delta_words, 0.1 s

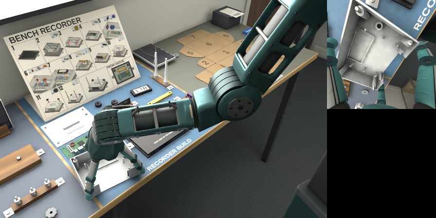R -146 654 497, 0 100 0, 54 0 -84, 148, tips 0 -106 140, 77 45 151, -77 45 151. Base. Camera 1486, 0 65 76, 100 -1 0

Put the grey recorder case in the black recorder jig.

R right 0t500513508i492496502m508496502
